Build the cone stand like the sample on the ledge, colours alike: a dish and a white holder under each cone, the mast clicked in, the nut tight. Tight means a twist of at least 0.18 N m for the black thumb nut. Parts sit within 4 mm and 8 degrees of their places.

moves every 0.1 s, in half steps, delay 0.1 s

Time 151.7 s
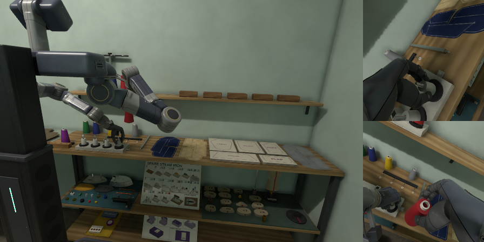C516 R424556511475597503514500599031t515522624i523568625m506569625r489543556l478542551e486555450 L401615527503600506441507420020t516472624i524437625m506437626r490457556l478458551e313538528

L498500498t500479493
hold
hold
Lt500484495i498507497m500509496
L498500498t500495499i499502499m500503499
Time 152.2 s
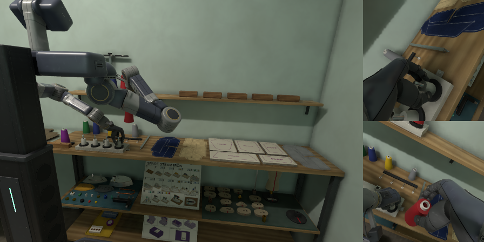C516 R424556511475597503514500599031t515522624i523568625m506569625r489543556l478542551e486555450 L401616527503600506441507420020t516471624i524437625m506437626r490457556l478458551e314539528

Lt500501500i500499500m500499500
L496492498t500502500i500498500m500498500
L494466500500496500500t500503500i500497500m500497500
L490442506500492500500t500504500i500496500m500496500
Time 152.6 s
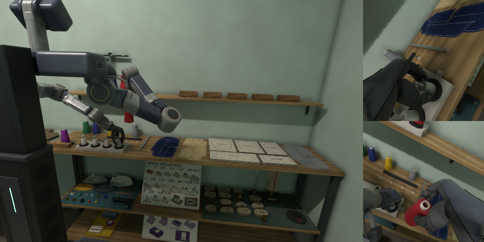C516 R424556511475597503514500599031t515522624i523568625m506569625r489543556l478542551e486555450 L401616527503600506441507420024t516474624i524435625m506435626r490457556l478458551e313539528

L474444524502480498500t500511500i500488501m500487500r500502503l500501501e482470504
L458458542504470496500t500512500i500487500m500486499r500503504l501502505e470478502
L448472554506464494500r500501505l500501504e462488500
R496496500 L446480558506464494500r500501503l500501503
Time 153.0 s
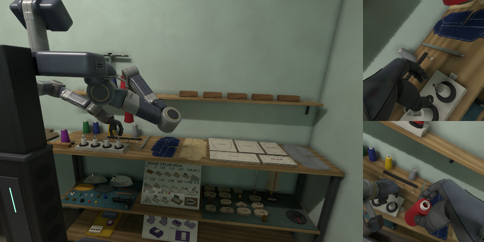C516 R424556511475597503514500599031t515522624i523568625m506569625r489543556l478542551e486555450 L397606531503600508450508414038t516480625i524427626m506427626r490458557l478459552e309533529

R486488506500498500500 L443484560506464496500m500499500r500500502l500500502
R474484514500494500500 L441488560506464496500r500500502
R460510526502492500500e494492540 L440494557506464496500r500500502l500500502e470500494
R450542536502490500500e484518532 L438494557506464496500r500500502e472498494
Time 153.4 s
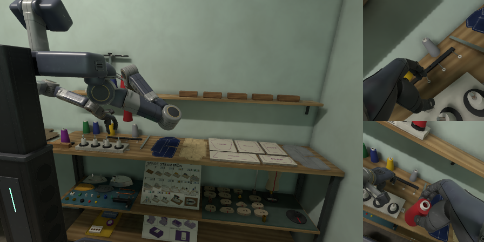C516 R422555513475597503511500599031t515522624i523568625m506569625r489543556l478542551e486553454 L384601546505599514479514403053t515487624i524420625m506419625r490459562l478460556e301533528

R446560536502488500500e476534526 L438494557506464496500r500500502l500500502e472502494
R448566534502488500500e474540520 L440496557506464496500r500500502e476506494
R452570532502488500500e474542514 L440498557508464496500r500500502e478508494
R454572532502488500500e474540508 L440498555508464494500e480508494
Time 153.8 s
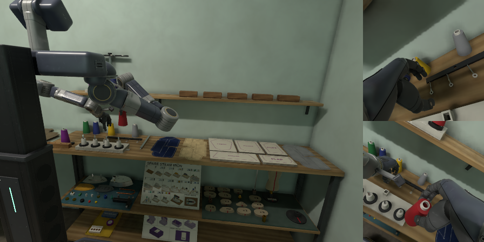C516 R412564520474597501504500600031t515522624i523568625m506569625r489543556l478542551e482558460 L372601558504598518503518402053t515487624i524420625m506419625r490459564l478460558e295534526

R458574528502490500500e474540500 L440498555508464494500l501501501e482508494
R464572522504490500500e476538494 L440498557506464494500e486508494
R478544512e486524494 L440498557506466494500e488508496
R492514504 L440498557508466494500e492508496
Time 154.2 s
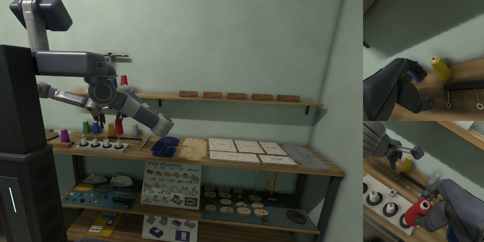C516 R402582527475597500495499600031t515522624i523568625m506569625r489543556l478542551e476566461 L357600573502597525534523409053t515487624i524420625m506419625r490459566l479461559e290535525

L440498557508464494500
L440498557506464494500
L442496558504466490500
L442494556504466488500e502504500
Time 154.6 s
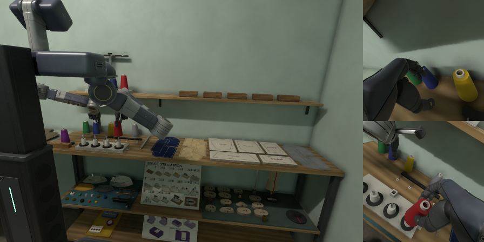C516 R401584528474597501494498600031t515522624i523568625m506569625r489543556l478542551e476568460 L345600584500596529555525420053t515487624i524420625m506419625r490459566l479461560e289538524

L444492554502466486500e504498502
L452492550502470486500
L472496530502482492500
L490498508500494498500
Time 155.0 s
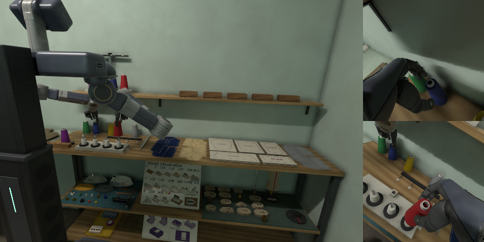C516 R401584528474597501494498600031t515522624i523568625m506569625r489543556l478542551e476568460 L333599597501595531576519437053t515487624i524420625m506419625r490459566l479461560e288538524

hold
hold
Rm500484493
hold
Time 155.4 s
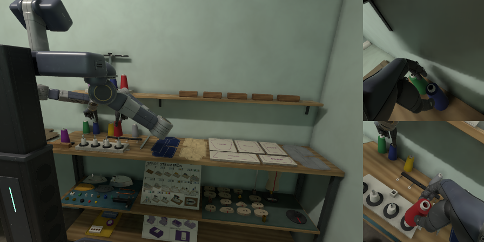C516 R401584528474597501494498600031t515522624i523568625m506569625r489543556l478542551e476568460 L331599600501595531579518442053t515487624i524420625m506419625r490459566l479461560e289539524

L502498498
hold
hold
hold
R500512494
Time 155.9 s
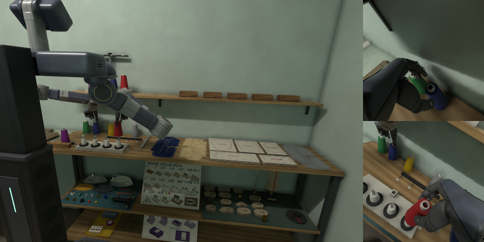C516 R401584528474597501494498600031t515522624i523567625m506569625r489543556l478542551e476568460 L331599600501595531579518441053t515487624i524420625m506419625r490459566l479461560e289539524

R500528492
R500542494
R500552496
R500550498
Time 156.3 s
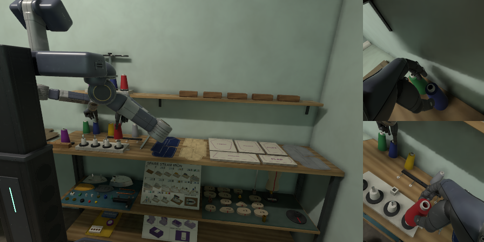C516 R401589527474597501494498600031t515522624i523567625m506569625r489543556l478542551e475571456 L331599600501595531579518441053t515487624i524420625m506419625r490459566l479461560e289539524

R498542498
R498534498e498506486
R500524498e500502490
R502512498
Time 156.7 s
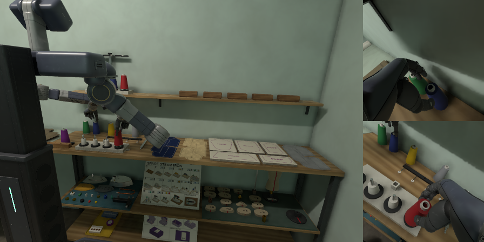C516 R401600527474597501494498600031t515522624i523567625m506569625r489543556l478542551e473574450 L331599600501595531579518441053t515487624i524420625m506419625r490459566l479461560e289539524

hold
hold
R498498498
L500504498
L498528502
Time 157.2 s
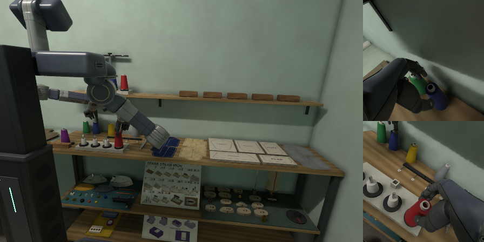C516 R401602527474597501494498600031t515522624i523567625m506569625r489543556l478542551e473575449 L331599600501595531579518441053t515487624i524420625m506419625r490459566l479461560e289539524

L498550508500498498500
L498548510
L498532508
L500516504
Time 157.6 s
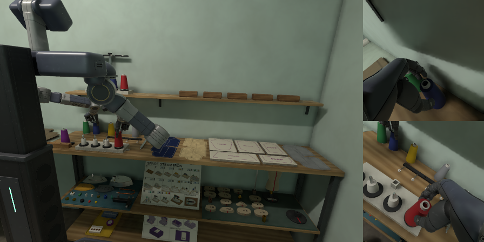C516 R401602527474597501494498600031t515522624i523567625m506569625r489543556l478542551e473575449 L331607602502595530580517442053t515487624i524420625m506419625r490459566l479461560e291543523

hold
hold
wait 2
L498498498t500496500i500504500m500504500
Lt500495500i500505500m500505500
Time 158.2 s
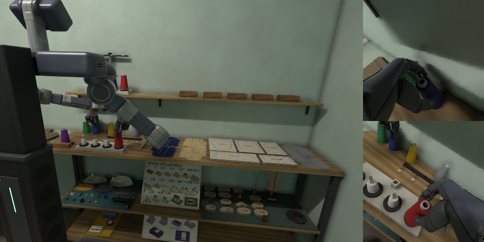C516 R401602527474597501494498600031t515522624i523567625m506569625r489543556l478542551e473575449 L331610602502595531580517442053t515487624i524420625m506419625r490459566l479461560e293545523

Rt505534488i498483494m499484494
Lt499496500i500505500m500505500
Lt499496500i500504500m500505500
Lt500496500i500504500
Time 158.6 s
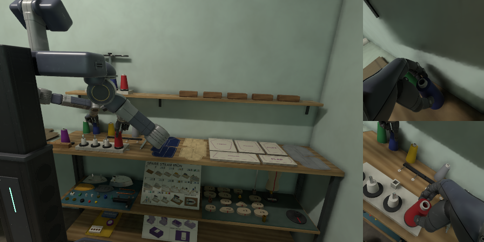C516 R401602527474597501494498600031t516522624i524567625m506569625r489543556l478542551e473575449 L331610602502595531580517442043t515483624i524425625m506425625r490459566l479461560e292545523

Lt500499500i500504500m500505500
Lt500501500i500504500m500505500
Li500504500
Lt500498500i499500500m501500500
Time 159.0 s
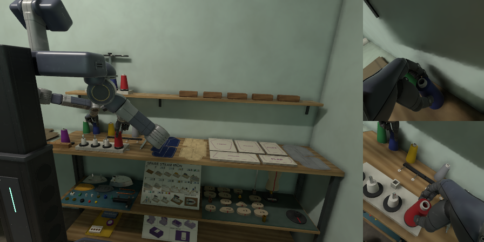C516 R401602527474597501494498600031t516522624i524567625m506569625r489543556l478542551e473575449 L331610602502595531580517442037t515482625i524430625m506430625r490459566l479461560e292545523

Lt501485497i499504499m500504498r500500499l500500499
Lt502472493i498510497m500510496r500500497l500500497
Lt503464488i498516495m499516493l501500497
Lt503467489r500500497
Lt503467489i498517495m499517493r500500497l501499497
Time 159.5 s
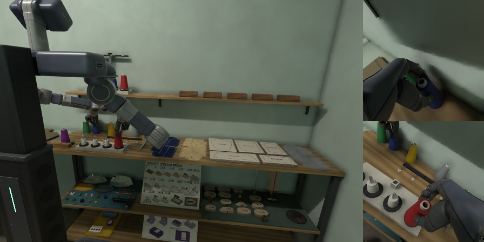C516 R401602527474597501494498600031t516522624i524567625m506569625r489543556l478542551e473575449 L331610602502595531580517442033t515479624i524431625m506431625r490459564l479461558e292545523

Rt502534488m500485494
Lr500500497
Lm500517494r500500497l500500498
hold
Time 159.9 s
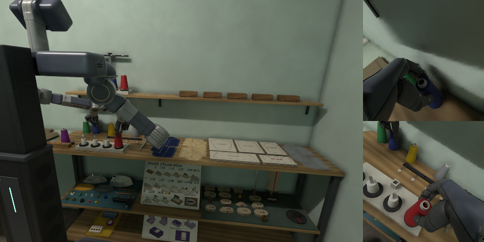C516 R401602527474597501494498600031t516522624i524567625m506569625r489543556l478542551e473575449 L331610602502595531580517442032t515478624i524432625m506431625r490459561l479460555e292545523

Lr500499497l500500498
hold
hold
R500500498t502518496i499491498m500492498 L506478486502508500500r499499499l500499499e486484500
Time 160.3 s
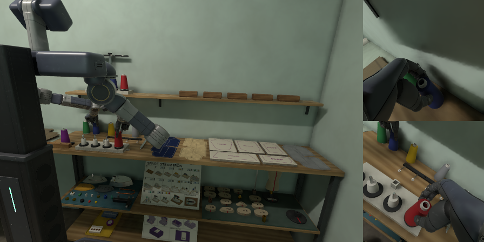C516 R401602527474597501494498600031t515522624i524567625m506569625r489543556l478542551e473575449 L331610602502595531580517442032t515479624i524432625m507432625r490459557l479460552e292545523

Rt501500500i500499500m500499500 L514458472502516502500e472472498
Rt500499500i500502500m500501500 L528452450502524502500e468474496
R502494496t500498500i500503500m500503500 L545458432502530502500e466480492
R508468496t499497500i500504500m500504500 L551462422502532502500e472482492
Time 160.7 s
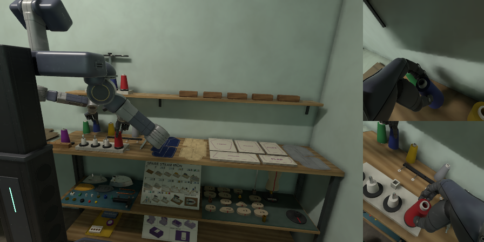C516 R401602527474597501494498600035t516520625i524569625m506570625r489543556l478542551e473575449 L336602595505595531571519432032t515479624i524432625m507432625r490458556l478459551e287540523

R516444498t500493500i500508500m500508500r500499502l500499501 L551464420500532502500e478480494
R522442498500510500500t500493500i500509500m500508500r501497503l501497503 L551464420498532500500e484478496
R526454496502522498500r500499505l500499504 L553464420498532500500
R532470496504530498500t500499500r500499503l501499503 L553464420498532500500
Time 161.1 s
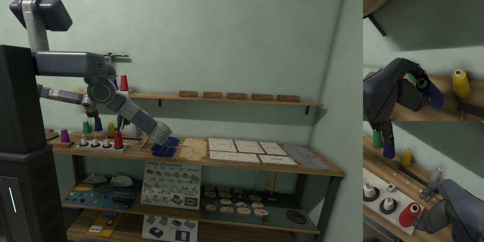C516 R404593527474597501497498600048t515514625i524576626m506577625r490542557l478541552e475571452 L346595580511595530554520418032t515479624i524432625m507432625r490458556l478459551e281536521

R538482494506534498500m500501500r500501505l501500506 L553466420498532500500e498482502
R542490494506536498500r500499505 L553468420498532498500e502484502
R544496496504536498500r500499505 L555470420498532498500e504486504
R544500496504534496500 L555472420498532500500e510488508
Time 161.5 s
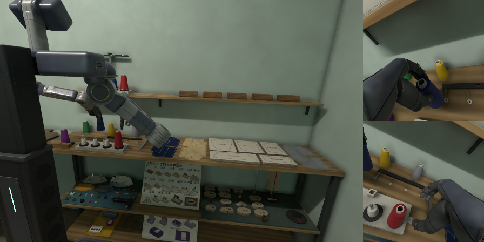C516 R414588527478597512525493597052t515513625i524579625m506580625r490541564l479539558e474573449 L359587560519595525530518406032t515479624i524432625m507432625r490458556l478459551e280532521

R544502496504534496500 L555476420498532500500e518490510
R544502496504536498500 L555480420498532498500e522488512
R542502496506534498500e492514492 L555486418500534498500
R542504496506534496500e492510492 L555500418500532498500
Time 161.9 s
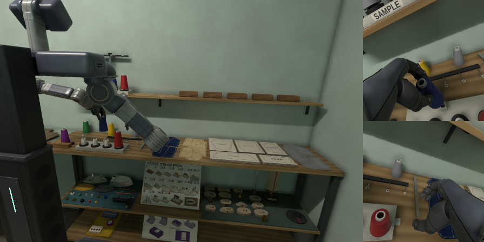C516 R424589527484596521550490586052t515513625i524579625m506580625r490540566l479539559e472576445 L372583542525595519507517402032t515479624i524432625m507432625r490458556l478459551e284529523

R542504496504536496500e488508494 L551510426500530498500
R542508496504536498500e486512496 L530512454498518500500
R542508496504534498500 L508504484
R542508496504534496500
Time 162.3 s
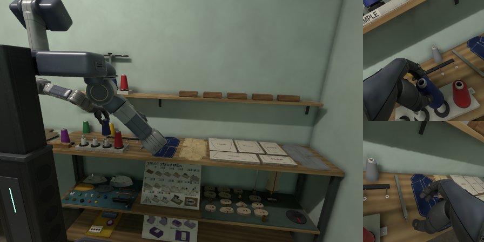C516 R434590527492596528570486570052t515513625i524579625m506580625r490540566l479539559e469579443 L381584530528595514490517402032t515479624i524432625m507432625r490458556l478459551e292530526

R538506496504532496500
R522504496502520498500
R506502498502508498500
hold
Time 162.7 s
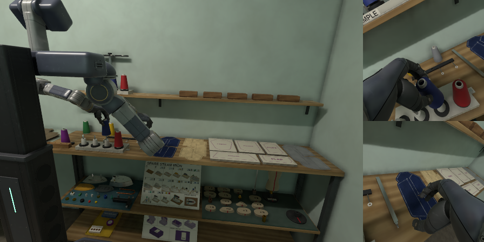C516 R441591526499595531582483555052t515513625i524579625m506580625r490540566l479539559e467581443 L381584530528595513490517402032t515479624i524432625m507432625r490458556l478459551e292530526

hold
hold
hold
R500498498 L500514498498502502500
L500530496496502504500
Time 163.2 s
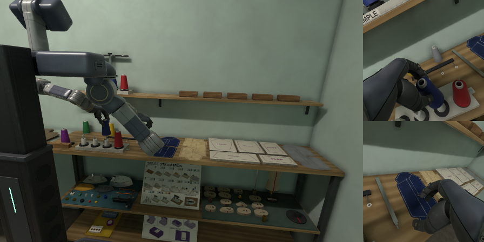C516 R441591527500595531582483555052t515513625i524579625m506580625r490540566l479539559e467581443 L381584530528595513490517402032t515479624i524432625m507432625r490458556l478459551e292530526

L500542496
L500550498
L498550498
L498544498e506522496
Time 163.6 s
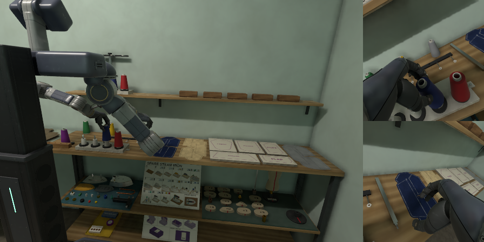C516 R441591527500595531582483555052t515513625i524579625m506580625r490540566l479539559e467581443 L381595530526596511489515402032t515479624i524432625m507432625r490458556l478459551e292536525

L498534498e504514498
L498526496e504510498
L498512498e502506498
L500502498
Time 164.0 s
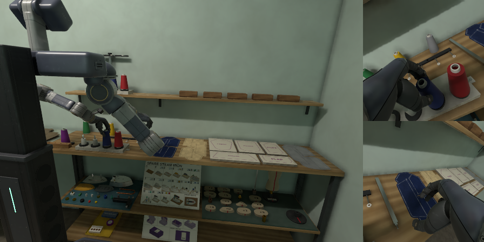C516 R441591527500595531582483555052t515513625i524579625m506580625r490540566l479539559e467581443 L381601530526596511489515402032t515479624i524432625m507432625r490458556l478459551e293540525

hold
hold
Le492518494
Li498515496r500499499l500499499e480552480
Le474576466
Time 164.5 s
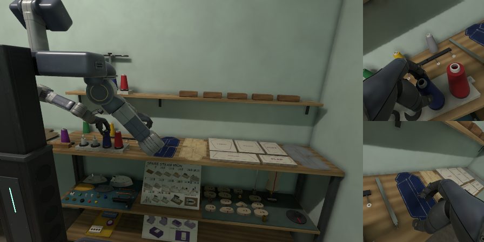C516 R441591527500595531582483555052t515513625i524579625m506580625r490540566l479539559e467581443 L381602530526596511489515402032t515479624i524432625m507432625r490458556l478459551e293542524

Le478580460
Le484578456
Le488578450
Le494576446
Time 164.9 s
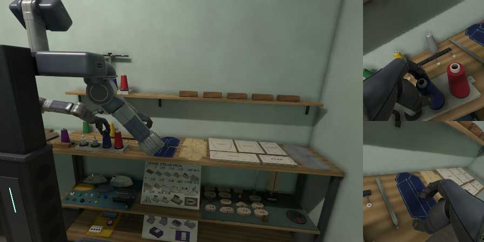C516 R441591527500595531582482555052t515513625i524579625m506580625r490540566l479539559e467581443 L381602530526596511489515402032t515479624i524432625m507432625r490457556l478458550e288558516

Le500574442
Le505570438
Le511566436
Le517562434
